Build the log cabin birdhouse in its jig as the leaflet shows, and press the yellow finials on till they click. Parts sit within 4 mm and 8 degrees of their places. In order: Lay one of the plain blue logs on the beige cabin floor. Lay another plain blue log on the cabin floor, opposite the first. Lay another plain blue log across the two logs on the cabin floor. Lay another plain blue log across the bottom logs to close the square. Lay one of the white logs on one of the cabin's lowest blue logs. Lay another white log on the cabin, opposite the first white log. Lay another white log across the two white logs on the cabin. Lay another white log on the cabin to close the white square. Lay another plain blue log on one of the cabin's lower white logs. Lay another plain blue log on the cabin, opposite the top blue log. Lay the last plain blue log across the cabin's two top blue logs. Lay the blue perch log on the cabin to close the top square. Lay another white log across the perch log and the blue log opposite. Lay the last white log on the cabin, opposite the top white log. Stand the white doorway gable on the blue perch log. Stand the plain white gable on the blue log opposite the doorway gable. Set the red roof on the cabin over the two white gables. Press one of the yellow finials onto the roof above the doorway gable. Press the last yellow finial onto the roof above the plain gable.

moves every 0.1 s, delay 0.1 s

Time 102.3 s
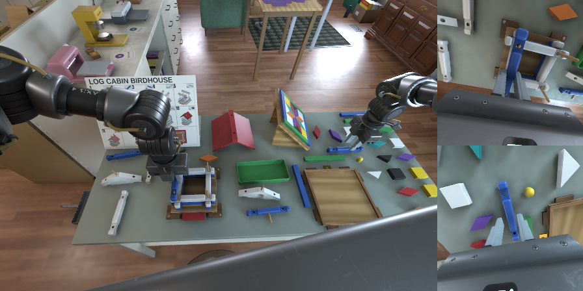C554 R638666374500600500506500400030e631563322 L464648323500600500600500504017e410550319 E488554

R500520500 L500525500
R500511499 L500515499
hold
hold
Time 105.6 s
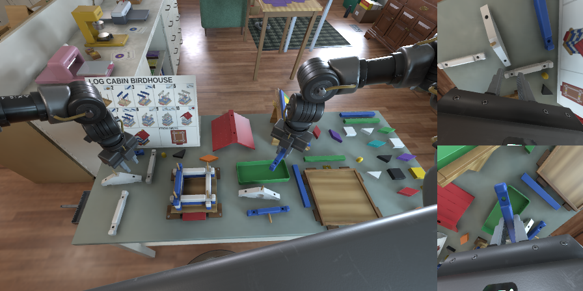C554 R553642347500600500581500442017e608548339 L420652341500600500541500591030e380556304 E488554

R443491482500483500500e441485521 L479507522501480500500
R442490483500482501500e439482517 L479507523500480500500
R444491482500483500500e439485513 L481509524500480500500
R444491483500483500500e438489508 L482507525500480500500
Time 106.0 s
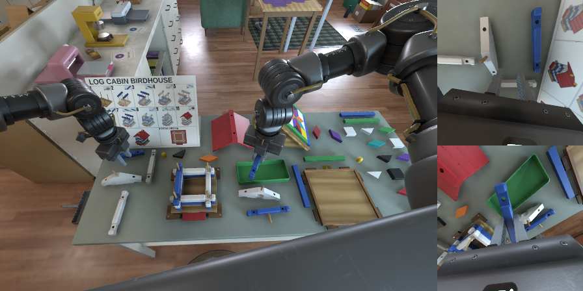C554 R530639340500600500593500463017e584543348 L411656349500600500515500599030e381558305 E488554

R445491483499483500500 L483507526501481501500
R444492483500483500500 L484506524501482501500
R444493482500483501500 L487506522501485500500
R450500484500485501500 L491504516500489500500
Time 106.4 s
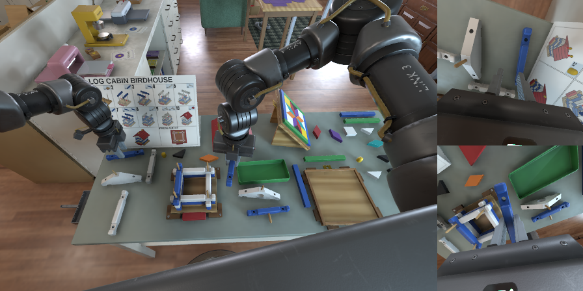C554 R508635333501600500599499486017e560540350 L404658359500600500488500599030e386562308 E488554

R460510487500488500500
R474514492500492500500 L500500502
R489509496
R498502499
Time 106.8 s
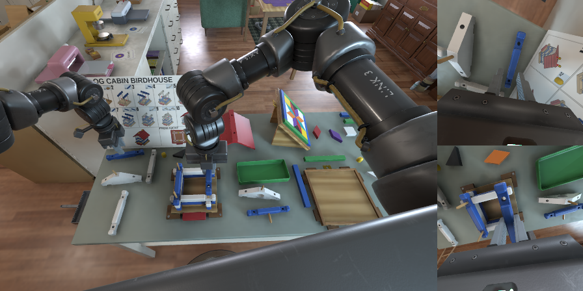C554 R491637327501600500600499504017e542542348 L402659363500600500478500598030e391564310 E488554

hold
hold
hold
hold
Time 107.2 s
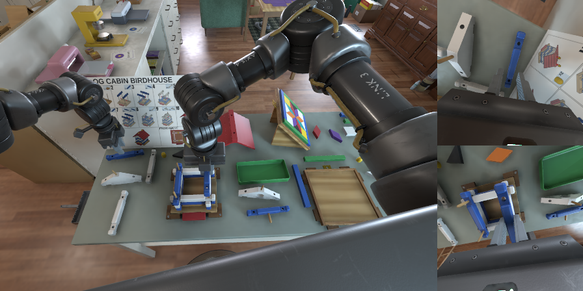C554 R490638327500600500600500504017e541543348 L402659363500600500478500598030e390564310 E488554

hold
L500500499
hold
hold
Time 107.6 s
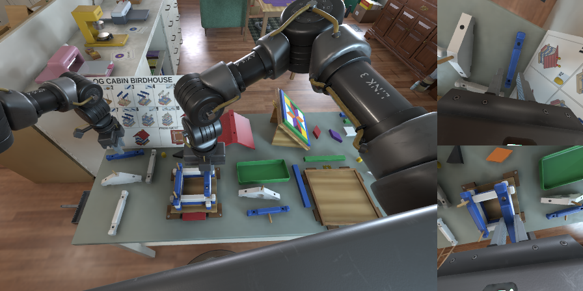C554 R491638327500600500600500504017e541543348 L401659363500600500478500598030e390564310 E488554

L500500500
hold
R500500500
R500505500
R500511500e499505501 L500501501
R500515500 L500508504
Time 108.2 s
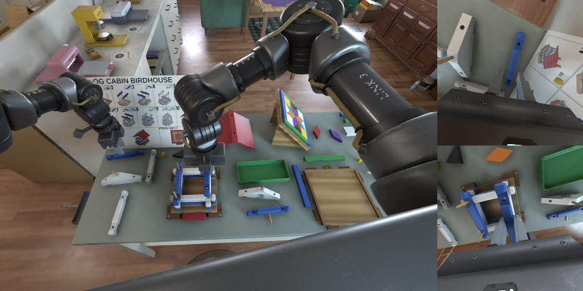C554 R490639327500600500600500504017e541544348 L401659363500600500478500598030e390564310 E488554

R500517501 L501515506
R500525501 L501523505
R501530501 L500526503
R500530500 L500526500
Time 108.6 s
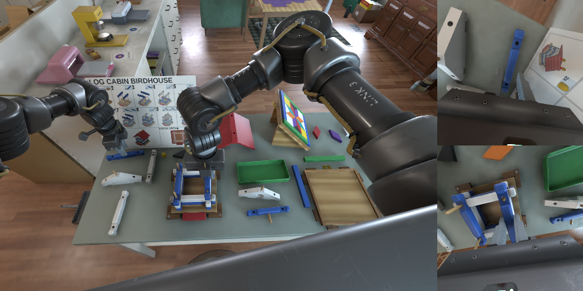C554 R490648327500600500600500504017e540549348 L402667365500600499478501598030e394568311 E488554

R500525499 L500521499
R500514499 L500511500
hold
hold
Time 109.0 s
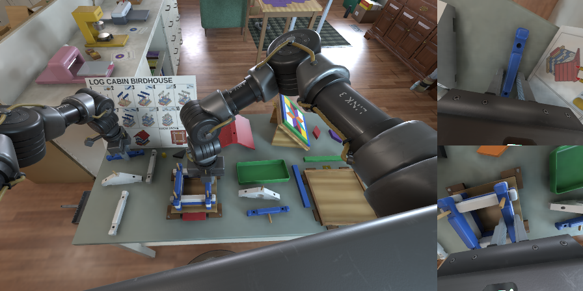C554 R490656327500600500600500504017e539557348 L402674365500600500478500598030e398574312 E488554

hold
R500502501
R500501501
R499501501
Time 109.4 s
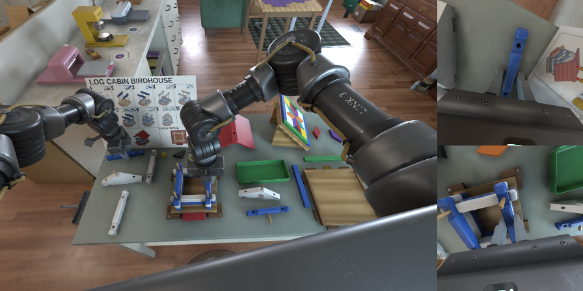C554 R490656327500600500600500504017e539557348 L402674365500600500478500598030e398574312 E488554

R499501500
R499501499
R500501498
R501501498
R502501499
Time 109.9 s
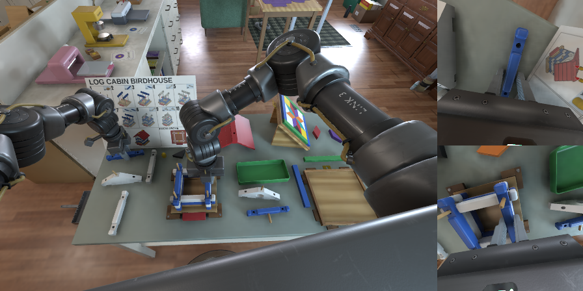C554 R490656327500600500600500504017e539557347 L402674365500600500478500598030e398574312 E488554

L500500500
R502500501
R502500502
R500500503
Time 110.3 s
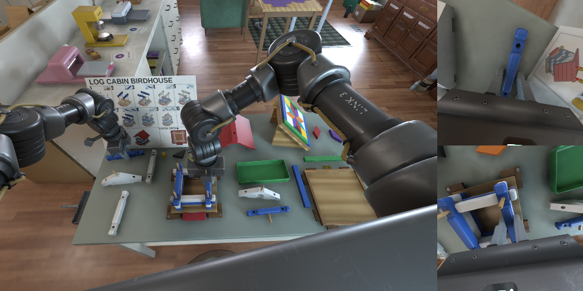C554 R491656327500600499600500504017e540557348 L402674365500600500478500598030e398574312 E488554

R499500502
R498501500
hold
R499502499
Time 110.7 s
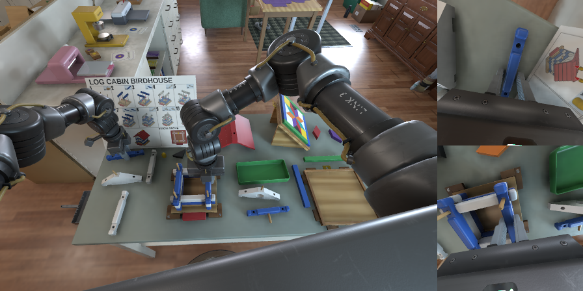C554 R491656327500600499600500505017e539557348 L402674365500600500478500598030e398574312 E488554

R500502499
R500503499
hold
R500502500
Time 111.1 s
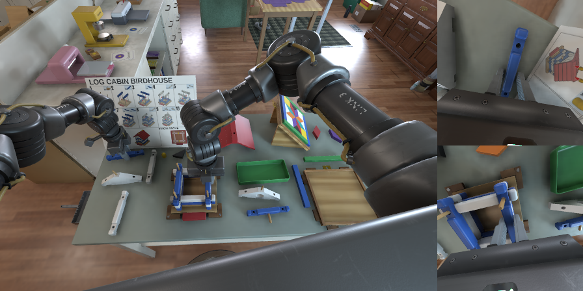C554 R490656327500600499600500504017e539557348 L402674365500600500478500598030e398574312 E488554

hold
hold
R500502500501500500513 L500500500500500500479
hold
hold
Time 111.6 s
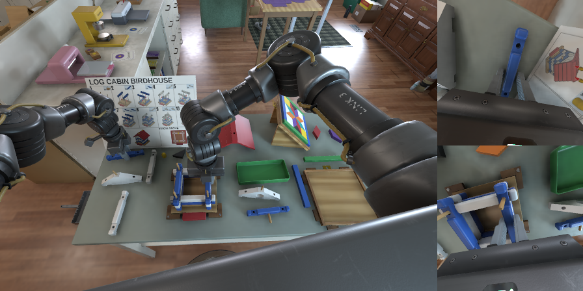C554 R490656327500600499600500504021e539557348 L402674365500600500478500598030e398574312 E488554

hold
hold
hold
hold
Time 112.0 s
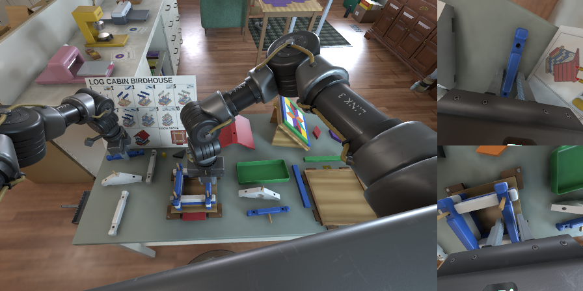C554 R490657327500600500600500504030e539558347 L402674365500600500478500598029e398574312 E488554

hold
hold
hold
R501491500 L500491500
R502476501500499500500 L500475500
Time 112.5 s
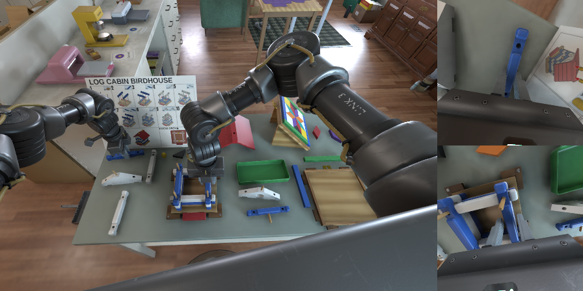C554 R490657327500600500600500504030e539558347 L402674365500600500478500598017e398574312 E488554

R509465506500495500500 L507461497
R519464514500489500500e524466504 L520455492500501500500
R529472520500484500500e535470505 L534459487500502500500e487471498
R534484523500481500500e538480504 L546467484500503500500
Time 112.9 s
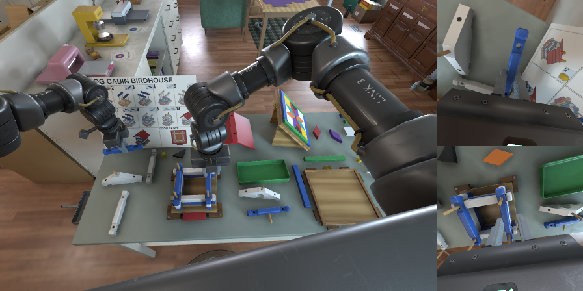C554 R496643331500600500599500514030e545548349 L407658364500600501479499598017e392565311 E488554

R535495520499480500500e537490503 L552475482499503500500
R534500518499479500500 L554478481499504500500e512480507
R532500514500479500500 L554477481499504499500e516477510
R531501510500480500500 L553478480499504499500e521474510
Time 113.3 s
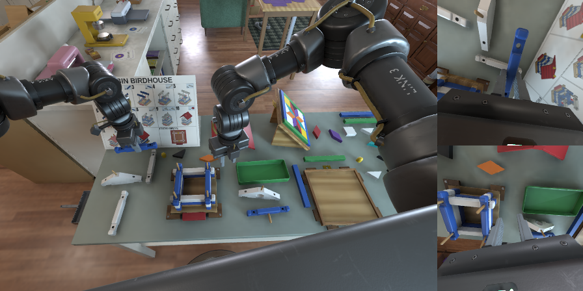C554 R509641339500600500591500542030e559542350 L426648357499600501484499599017e392557311 E488554

R530502506500480500500 L553478479499503500500e523478511
R529501504500480500500 L554476480500503500500e530475511
R528502500500479500500 L554478481500503500500e531477510
R526502497500480500500 L553480481499504500500e533480509
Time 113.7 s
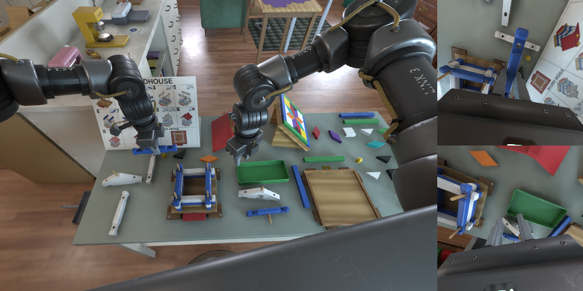C554 R521643342500600500576500565030e571541350 L448640349499600501488499599017e401548316 E488554

R525501494500480500500 L554485480499504499500e537488509
R524501490500480500500 L555492480499504499500e542490509
R523502486500480500500 L551502481500503500500e543494508
R522502483500480500500 L541512485500503500500e537503506
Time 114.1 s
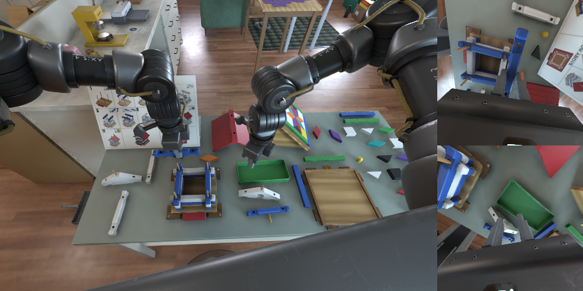C554 R531643339500600500554500584030e581540348 L470634342500600500493500600017e416541319 E488554

R521502480500480500500 L526515490e523510504
R519501477500480500500 L511509496e509508502
R517502473500479500500 Le502500500
R517505470500479499500
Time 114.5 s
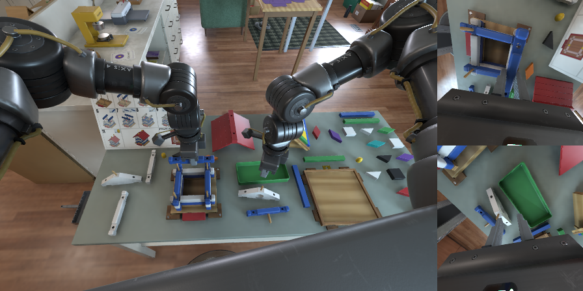C554 R539643330499600500528500596030e587541347 L479639338500600500495500600017e427543321 E488554

R517511467500480499500
R516520463500480500500 L500499500
R513527464500482500500
R510527468500485500500
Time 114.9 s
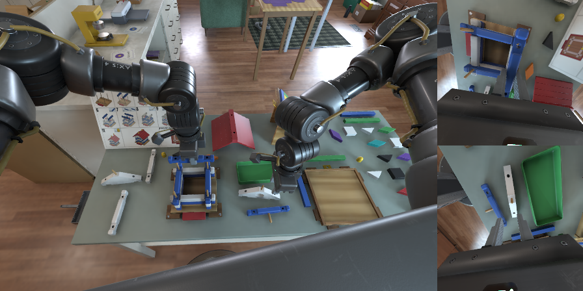C554 R545647319500600500503500600030e589546347 L479638338500600500495500600017e427541321 E488554

R506520477500490500500
R503510488500495500500
hold
hold
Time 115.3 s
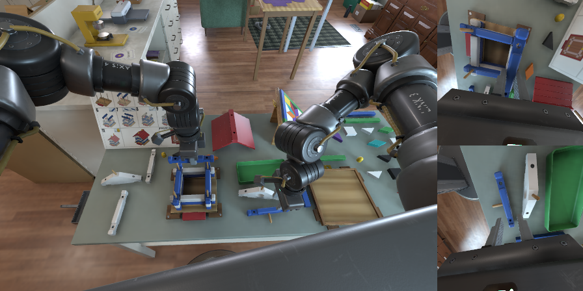C554 R548655309500600500488500599030e587558348 L479638338500600500495500600017e427541321 E488554

hold
L500505500
R500502500 L500510500
R501510497 L500513500
R502520494e507528495 L500514500
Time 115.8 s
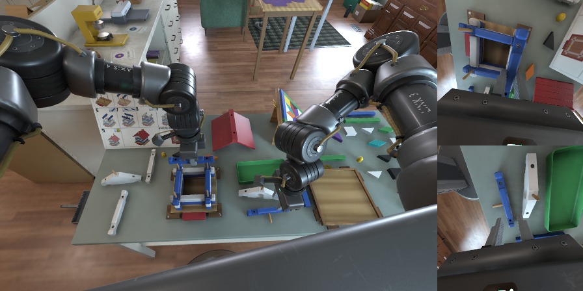C554 R548655309500600500488500599030e587558348 L479639338500600500495500600017e427543321 E488554

R502529495e511536492 L500520499
R501533498 L500524500
R501532500500500500500 L500525500
R500526500 L500520500
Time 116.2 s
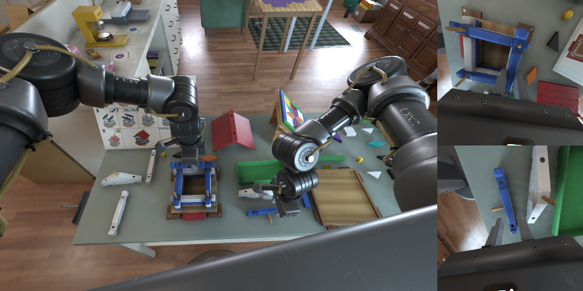C554 R549667308500600500488500599030e590571345 L479648338500600500495500600017e428549322 E488554

R500515499 L499512499
L500505499
R500500500
hold
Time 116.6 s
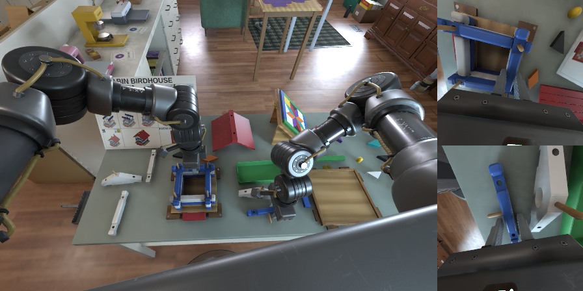C554 R549674308500600500488500599030e592577343 L479653339500600500495500600017e429553322 E488554

hold
R500500500500500500479 L500502499500500500513
hold
hold
L500501500
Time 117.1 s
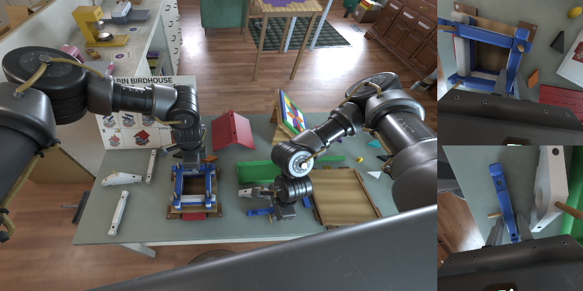C554 R549674308500600500488500599023e592577343 L479653338500600500495500600022e429553322 E488554

hold
hold
L499491499500501500500
L497478498500502500500
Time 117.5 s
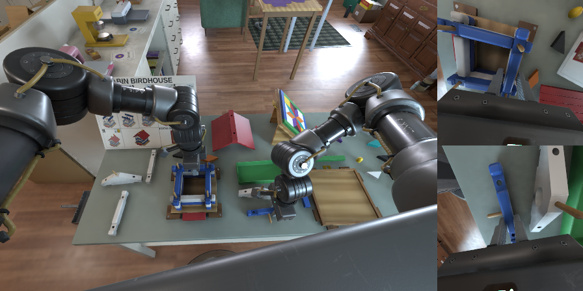C554 R549674308500600500488500599017e592577343 L479654338500600500495500600030e429553322 E488554

L490467495500506500500
L481465490500512500500
L474470487500517500500
L471481485499519500500
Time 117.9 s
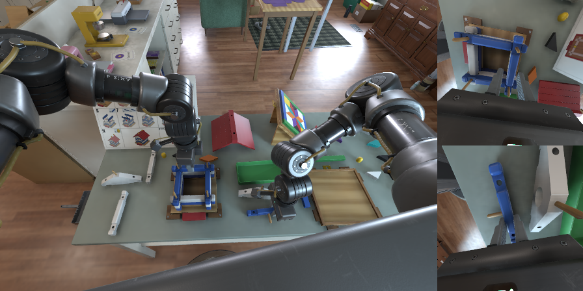C554 R549674308500600500488500599017e592577343 L475643336500600501504499600030e423545321 E488554

R499491500 L470492485499520500500
R499477501 L470498486500520500500e473490492
R496462503 L470502486500520500500
R490452505 L471505485500519500500
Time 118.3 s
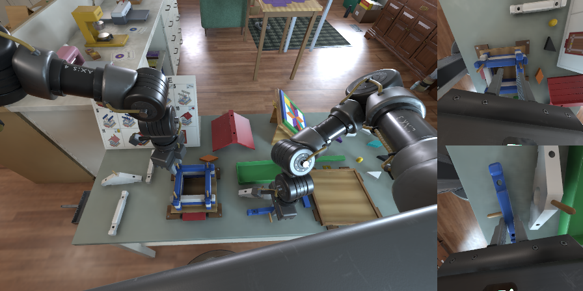C554 R549670308500600500488500599017e591574344 L463638330500600500531500595030e411539318 E488554

R482449509500501500500e472447513 L470509484499519500500
R474450512e462434512 L470511485500519500500
R467454514499501499500e454429507 L470513485500520500500
R462458514499501499500e457436501 L471513485500520500500
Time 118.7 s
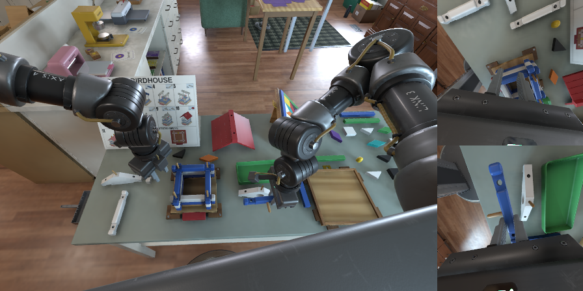C554 R542650311499600501489499599017e581553349 L452641324500600500555500583030e401539314 E488554

R458463513e463450497 L471514485500520500500
R454467513500502501500e465461494 L471512485500519500500
R450476510 L471513485500519501500
R447485507500502500500 L471513486500519501500
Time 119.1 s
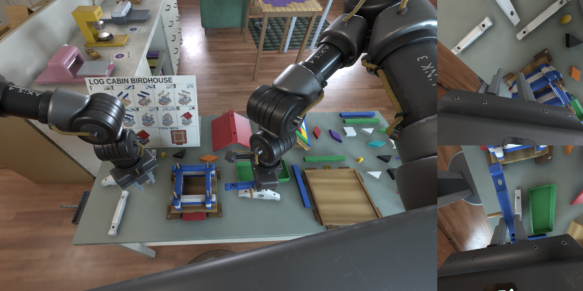C554 R529636316500600500490500599017e565531348 L442645319500600500574500567030e391542310 E488554

R444492502500502500500 L470514485500520500500
R443497499500502500500 L470514486500519500500e467519479
R443501494 L470513485500520500500e467518477
R446506490500502501500 L471513485500520500500e472515478
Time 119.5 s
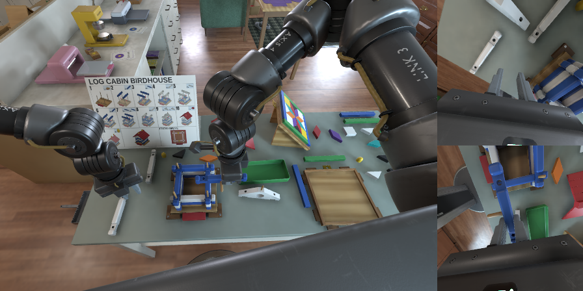C554 R504630317500600500493500600017e546527346 L428651312500600500591500542030e379546303 E488554

R454513489 L471512485500520500500e470516475
R466520491 L472514485500519500500e471518472
R480519494 L473512487500518500500
R492511497 L477511489500515500500
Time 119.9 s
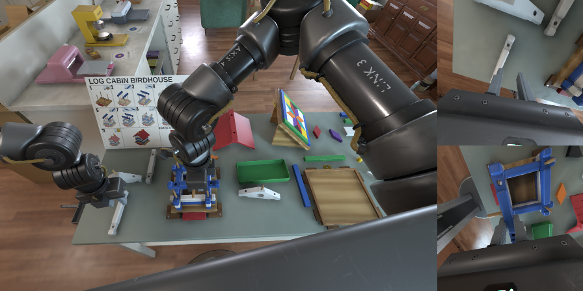C554 R485635314500600499495501600017e529532342 L417656306500600500599500516030e368553293 E488554

R499503500501501500500 L485507492500511501500
L494503496
R501500500500500500500 L499500499
hold
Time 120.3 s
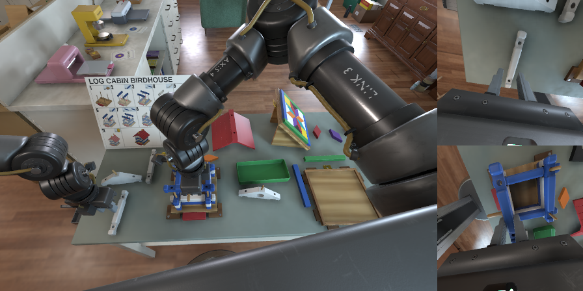C554 R483638313500600500496500600017e526535341 L410659303500600500600500500030e363555287 E488554

hold
R500504500
R501509500 L501501500
R501513499 L504507500
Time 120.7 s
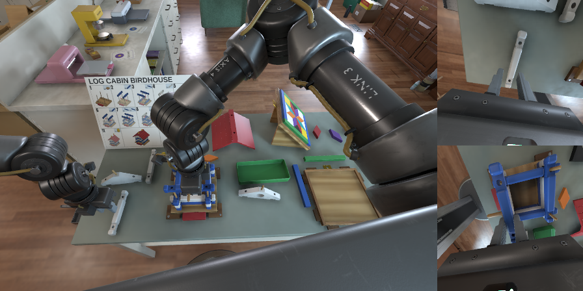C554 R483638313500600500495500600017e526535341 L410659303500600500600500500030e363555287 E488554

R501514500 L507515500
R500519500 L506523500e503523502
R500525500 L503527500e499529496
R500525500 L500525500e499525495
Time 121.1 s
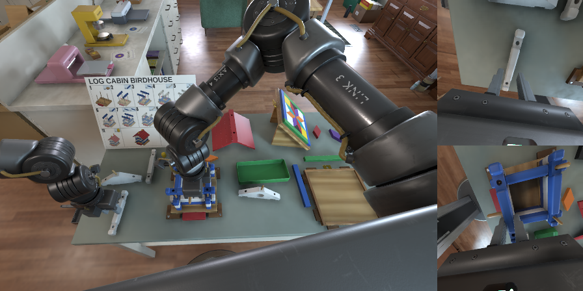C554 R483643313500600500495500600017e525540342 L412663303500600500600500500030e364560289 E488554

R499521499 L500521500e500518497
R500512500 L501512500e500509499
L501504499e499503499
Le499498500
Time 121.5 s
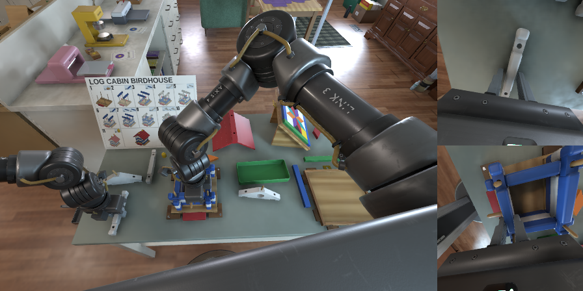C554 R483653313500600500496500600017e523548342 L412674303500600500600500500030e365569287 E488554

hold
hold
R501501500500500500513 L500500500500500500479
hold
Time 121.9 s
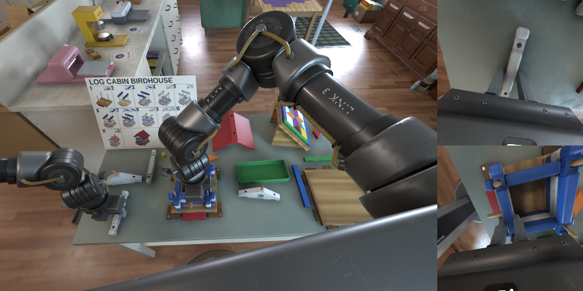C554 R483653313500600500495500600017e523548342 L412674303500600500600500500030e365569287 E488554

hold
hold
hold
hold
R500491500 L500492500
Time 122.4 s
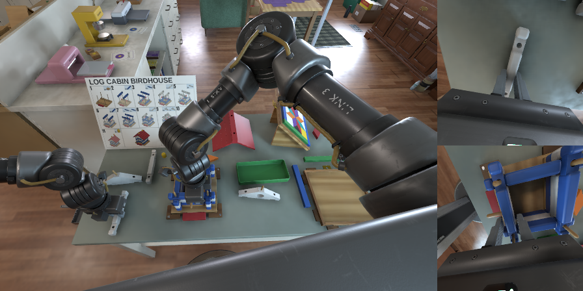C554 R483653313500600500495500600030e523548342 L412674303500600500600500500017e365569287 E488554

R500477500 L500479500
R505463502 L505466502
R515457506e521460503 L512458504
R530463512 L524458508500500500500
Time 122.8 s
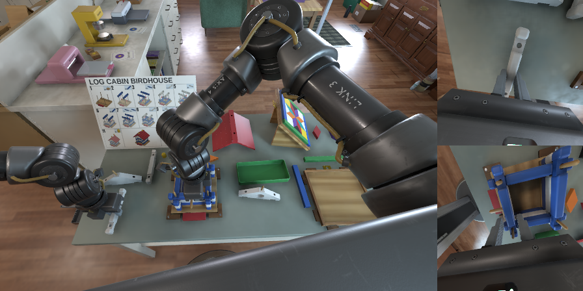C554 R484646313500600500495500600030e525542342 L412667303500600500600500500017e364564287 E488554

R543477518 L535466513e525476529
R552488522 L543473516499499500500e535479536
R555493524 L546476518
R554493523 L546476516500498500500
